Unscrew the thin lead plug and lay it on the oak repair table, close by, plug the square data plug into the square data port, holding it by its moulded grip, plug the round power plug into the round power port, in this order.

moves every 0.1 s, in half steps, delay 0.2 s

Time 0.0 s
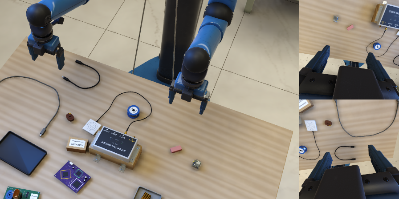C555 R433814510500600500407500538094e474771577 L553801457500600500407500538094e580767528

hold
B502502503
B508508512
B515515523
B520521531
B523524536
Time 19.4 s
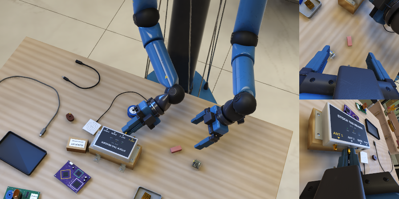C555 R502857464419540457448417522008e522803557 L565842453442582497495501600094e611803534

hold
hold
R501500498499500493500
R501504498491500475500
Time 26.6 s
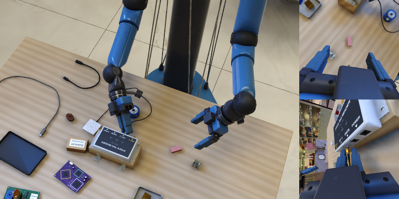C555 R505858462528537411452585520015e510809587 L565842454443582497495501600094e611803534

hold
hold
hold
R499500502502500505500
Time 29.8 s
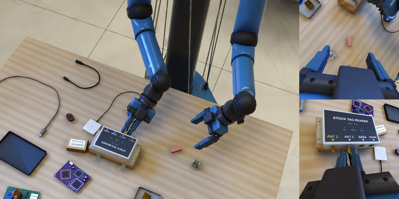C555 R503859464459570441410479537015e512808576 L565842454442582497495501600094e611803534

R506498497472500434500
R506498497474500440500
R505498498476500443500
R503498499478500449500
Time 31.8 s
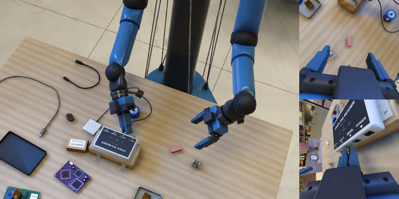C555 R505858463518551416433569528008e510809588 L565842454442582497495501600094e611803534

R499504502520498550500
R496504503523498554500
R496504503524498557500
R496504503528498566500
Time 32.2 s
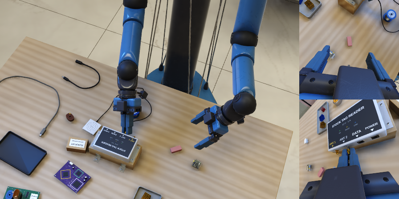C555 R504858463494567426413533537008e510809586 L565842454442582497495501600094e611803534

R494504503532498577500
R494502503536498584500
R494500503538498585500
R494500503538498585500
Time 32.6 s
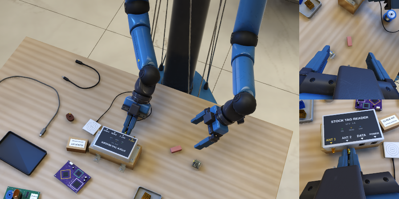C555 R503858464454567442412472538008e513808575 L565842454443582497495501600094e611803534

R494498503535498581500
R496498503529498564500
R497498501522498542500
R499500502513498521500
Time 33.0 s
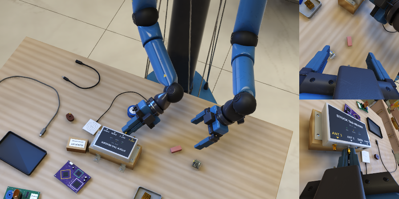C555 R502857464420541457446419524008e522803559 L565842453443582497495501600094e611803534

R500500500
hold
hold
R500502500500500500500
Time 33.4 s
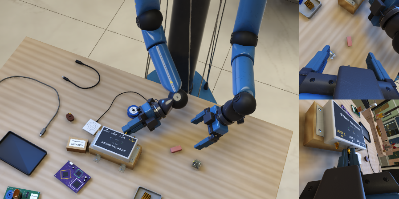C555 R502857464416536458454413519008e523802556 L565842454443582497495501600094e611803534

hold
R500500500500500500507
hold
hold
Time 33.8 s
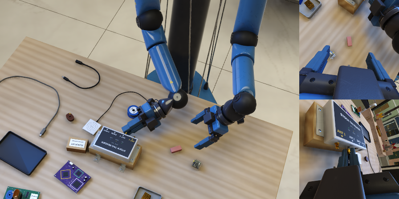C555 R502857464416535458454413519008e524802555 L565842454442582497495501600094e611803534

hold
R500502500498500492500
R500502500490500472500
R502504501480500450500
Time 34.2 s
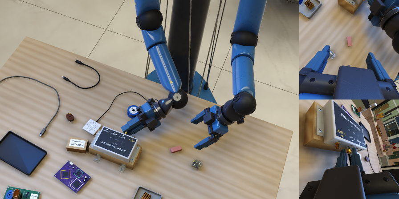C555 R502857464417537458452415520015e523802556 L565842453442582497495501600094e611803534

R503506499471500429500
R505506498465500414500
R508502498460500407500
R509500496459500404500
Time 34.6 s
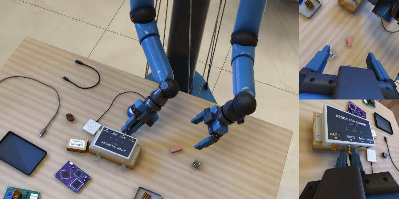C555 R502859464444564447417455534015e515807571 L565842454442582497495501600094e611803534

R508498498464500416500
R506498497472500432500
R506498497475498438500
R505498498475498443500
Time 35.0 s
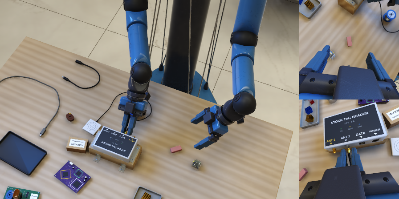C555 R504859463487569429410522538015e510809584 L565842454442582497495501600094e611803534

R503498499478500449500
R503498499481500453500
R505496498481500453500
R504496500482500454500
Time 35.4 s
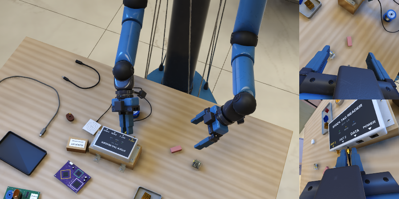C555 R505858463513555418427562530015e510809588 L565842454442582497495501600094e611803534

R503496499483500456500
R503496499484500463491
R501496498489500478500
hold
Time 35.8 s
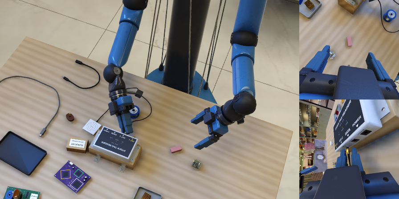C555 R505858463528537412451585520015e510809587 L565842454442582497495501600094e611803534

hold
hold
hold
R502500501503500504500
R501502503508500518500
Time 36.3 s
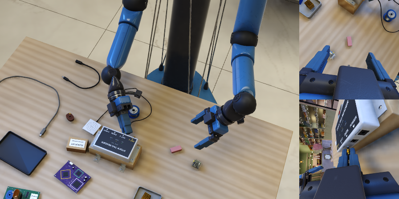C555 R506857462529535411454587519008e510809586 L565842454442582497495501600094e611803534

R499504502515500536500
R499504502517500544500
R499504502519498545500
R499504502519498545500
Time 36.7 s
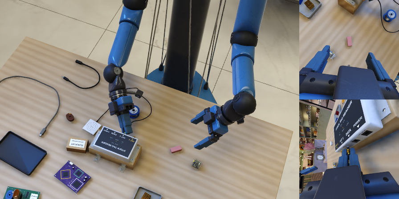C555 R505858462521547414439575525008e510809588 L565842454442582497495501600094e611803534

R499504502519498547500
R498504503521498553500
R498504503522498556500
R496504503525498562500
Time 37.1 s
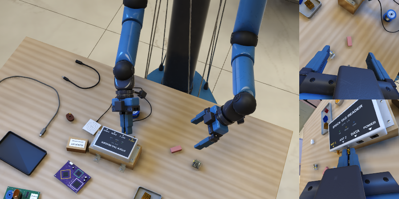C555 R505858463501564423417543535008e510809586 L565842454442582497495501600094e611803534

R495504504532498575500
R494504503536498584500
R494502503536498584500
R494500503536498584500
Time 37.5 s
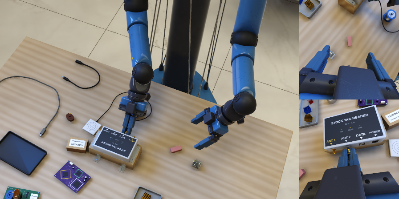C555 R503858463464570438409487538008e513808576 L565842454443582497495501600094e611803534

R494500503537500582500
R495498504534500571500
R496498503525498553500
R499500502515498531507
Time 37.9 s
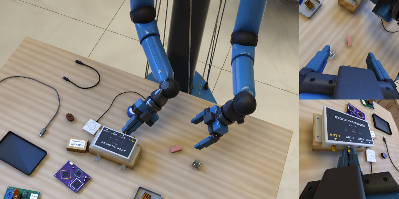C555 R502857464424547455438427527008e521804560 L565842454443582497495501600094e611803534

R499500502508500511500
hold
hold
R501502498497498489500
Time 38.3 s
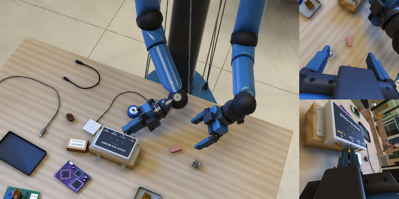C555 R501857464416535459454413519015e524802555 L565842454443582497495501600094e611803534

R503504499489498471500
R502506501479500447500
R503504499470500426500
R505504498463500413500
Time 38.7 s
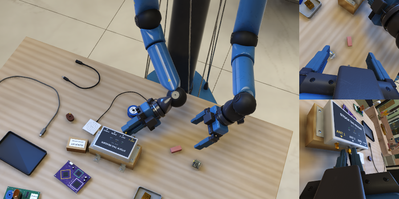C555 R502858464423545456441423524015e519805562 L565842453442582497495501600094e611803534

R508504498461500405500
R509500496461500405500
R509496496466500417500
R506498497472500432500
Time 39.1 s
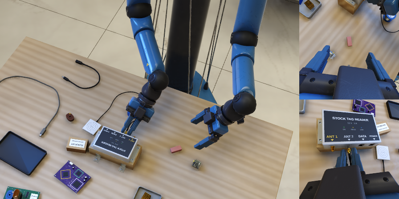C555 R503859464464570439409485538015e511808580 L565842454442582497495501600094e611803534

R505500498475500438500
R505498498475500443500
R504496497478500449500
R503498499481500453500
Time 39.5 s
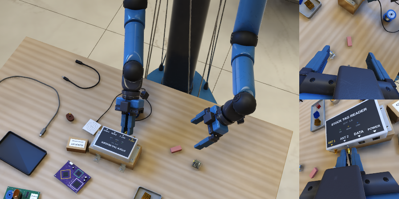C555 R505858463500565424416541535015e510809587 L565842454442582497495501600094e611803534

R504498500481498453500
R504496500481500453500
R504494497480500457500
R503496499484500466491
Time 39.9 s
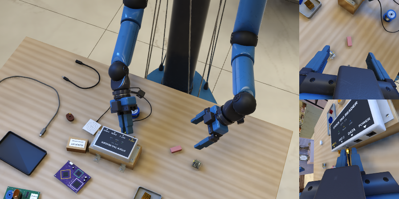C555 R505858463521548415437573526015e510809588 L565842454442582497495501600094e611803534

R500496500492500482500
hold
hold
hold
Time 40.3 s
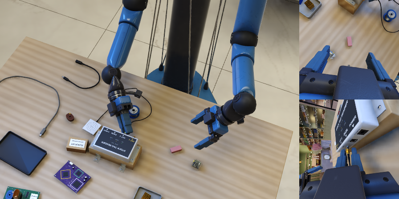C555 R505857463529535411454587519015e510809587 L565842454443582497495501600094e611803534

hold
hold
hold
R500502500503500506500
R500502500511500522500
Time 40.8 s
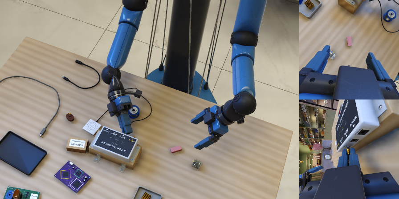C555 R506857463529535411454587519008e510809587 L565842454442582497495501600094e611803534

R499504502516500537500
R499504502517500544500
R499504502518498546500
R499504502518498546500
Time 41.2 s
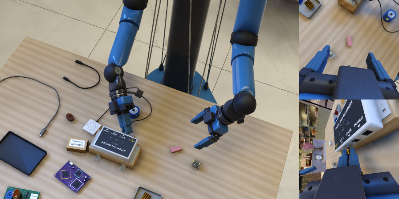C555 R505858463521548415438574526008e510809588 L565842454442582497495501600094e611803534

R499504502519498547500
R499504502521498553500
R497504501524498557500
R496504503528498566500
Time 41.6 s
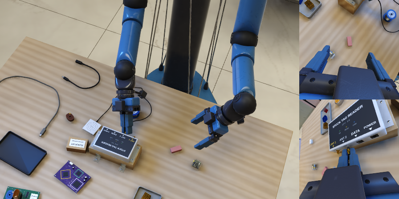C555 R505858463500564423416541535008e510809586 L565842454442582497495501600094e611803534

R494504503532498577500
R494504503534498583500
R494502503536498584500
R494500503538498585500
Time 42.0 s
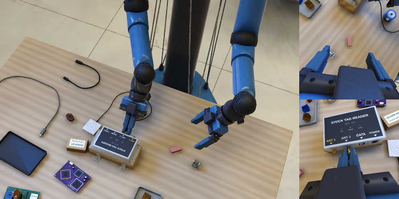C555 R503858464462569439409483538008e513808576 L565842454442582497495501600094e611803534

R494500503539498583500
R495498502531498568500
R497498501522500547500
R497500501513500526500
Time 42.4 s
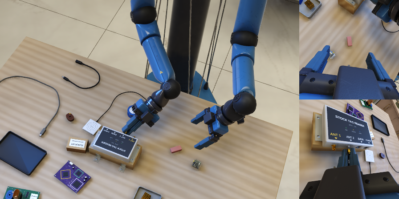C555 R502857464423546455440424526008e521804560 L565842454443582497495501600094e611803534

R499500502507498508500
hold
hold
R500502500500500500507
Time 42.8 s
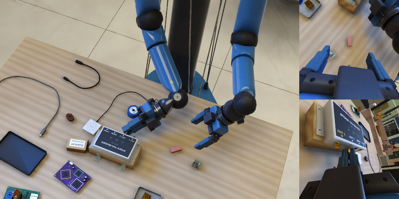C555 R502857464416535458454413519008e523802556 L565842453443582497495501600094e611803534

hold
hold
hold
hold
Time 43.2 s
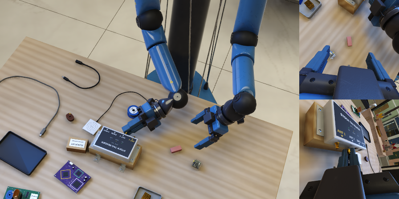C555 R502857464416535458454413519009e523802556 L565842454442582497495501600094e611803534

R500500500496500486500
R502502501487500465500
R502504501476500443500
R503504499468500423500
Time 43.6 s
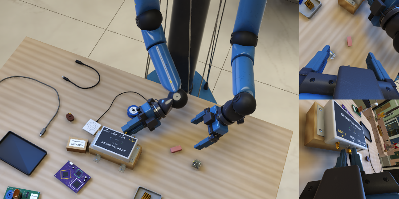C555 R502858464419541457447418521015e521804560 L565842453442582497495501600094e611803534

R505504498464500412500
R508504498461500405500
R509500496460500407500
R509498496467500420500
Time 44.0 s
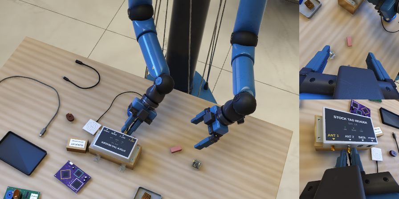C555 R503859464453568443412469536015e512808577 L565842454442582497495501600094e611803534

R506498497472498434500
R505498498474498440500
R505498498476500443500
R504498497480500450500
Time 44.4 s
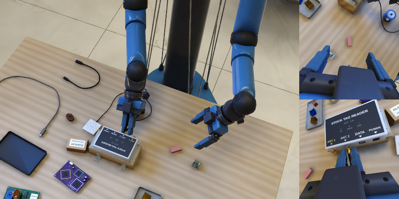C555 R505859463494567426412532536015e510809587 L565842454442582497495501600094e611803534

R504498500481500453500
R504496500481500453500
R503496499481500455500
R504494497482500458500
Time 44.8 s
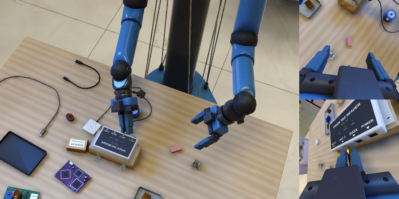C555 R505858463517552416432568528015e511809588 L565842454442582497495501600094e611803534

R503496499486500467491
R500496500494500483500
hold
hold
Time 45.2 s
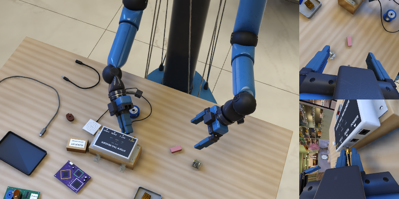C555 R505857463529535411453586519015e510809587 L565842454443582497495501600094e611803534

hold
hold
R500502500502500508500
R500504500510500524500
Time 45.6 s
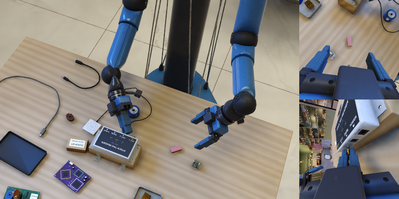C555 R506857463529535411454587519008e510809587 L565842454442582497495501600094e611803534

R500504500515500538500
R499506502519500545500
R499504502519498545500
R499504502519498545500
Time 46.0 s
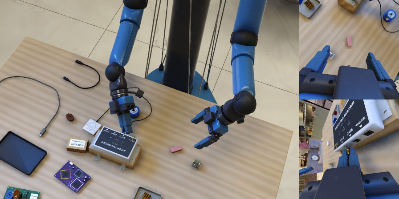C555 R505858463518551416434569528008e510809588 L565842454442582497495501600094e611803534

R499506502520498550500
R499506502522498556500
R497504501524498557500
R496506503529498564500
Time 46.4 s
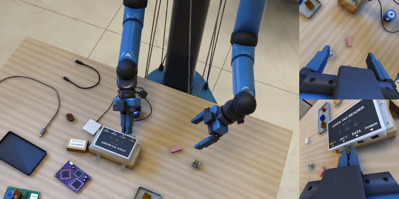C555 R504858463495566425413534536008e510809586 L565842454442582497495501600094e611803534

R494506503532498577500
R494504503536498584500
R494502503538498585500
R494502503537498582500
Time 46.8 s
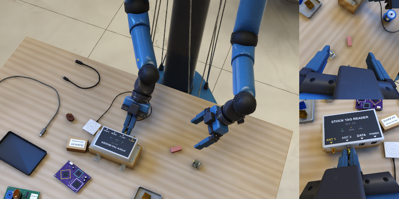C555 R503858464455567442411473537008e513808575 L565842454442582497495501600094e611803534

R494500503537498582500
R495498502531500568500
R497500501523500545507
R497500501512498523500
